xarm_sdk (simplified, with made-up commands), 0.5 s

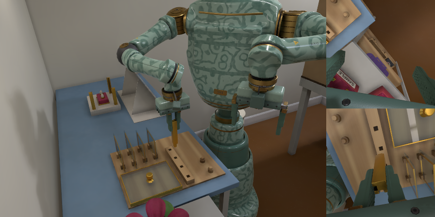R 464 -73 173, 0 1 -100, 76 -65 -1, 17. L 499 209 275, 0 0 -100, 0 100 0, 110. Base. Camera 1140 287 685, -75 -44 -49, -48 88 -6
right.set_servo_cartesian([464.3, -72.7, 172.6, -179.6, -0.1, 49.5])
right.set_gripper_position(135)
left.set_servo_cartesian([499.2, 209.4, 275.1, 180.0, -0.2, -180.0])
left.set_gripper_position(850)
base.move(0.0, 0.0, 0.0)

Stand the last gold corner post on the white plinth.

right.set_servo_cartesian([434.1, -147.7, 223.3, -179.5, 0.6, 39.3])
right.set_gripper_position(3)
left.set_servo_cartesian([499.2, 209.5, 275.1, 180.0, -0.2, -180.0])
